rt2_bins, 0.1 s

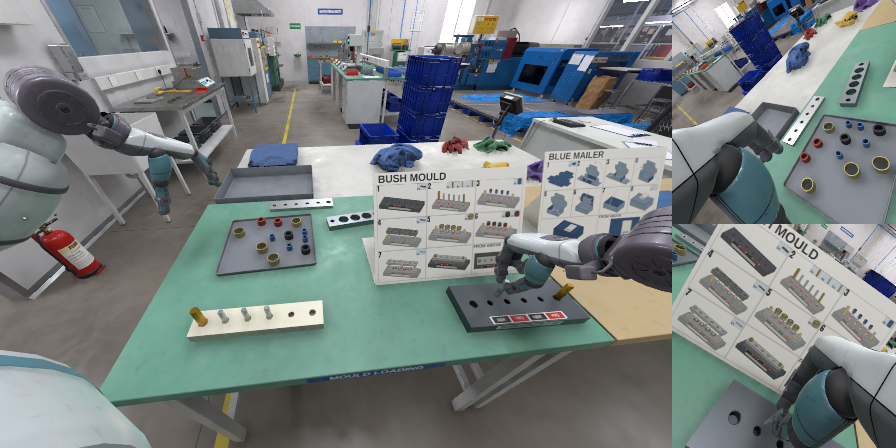R 663 -178 956, 0 1 -100, 86 51 0, 0, tips 21 44 153, 24 71 155, 9 55 79. L 497 568 1081, 0 0 -100, -100 0 0, 119, tips 21 14 152, 30 -130 154, 6 -130 154. Base. Head 26 39. Camera 221 37 1375, 70 33 -64, 43 -90 0

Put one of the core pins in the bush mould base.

0 137 112 127 128 128 128 255 128 128 128 128 128 128 128 128 128 128 128 128 128 128 128 0 128 128 128 128 128 128 128 128 128 128 128 128 128 128
